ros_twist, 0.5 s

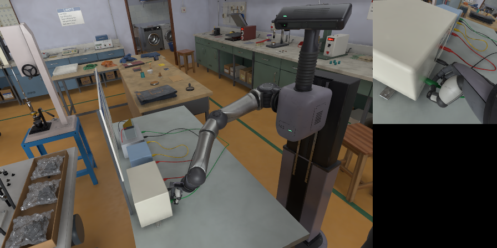R 648 -118 855, 52 6 -85, -21 -96 -20, 1, tips 12 28 90, 15 47 92, 6 37 52, -8 36 47. Base. Camera 872 524 1606, -40 -77 -49, -86 50 -10

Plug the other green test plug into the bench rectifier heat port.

twist: {linear: {x: -0.012, y: 0.000, z: -0.003}, angular: {x: 0.00, y: 0.01, z: -0.01}}
gripper: {position: 0.000}
thumb: {thumb_x: 0.000, thumb_y: 0.000, thumb_z: 0.000}
index: {index_x: 0.000, index_y: 0.000, index_z: 0.000}
middle: {middle_x: 0.000, middle_y: 0.000, middle_z: 0.000}
ring: {ring_x: 0.000, ring_y: 0.000, ring_z: 0.000}
cmd_vel: {linear: {x: 0.000, y: 0.000}, angular: {z: 0.000}}
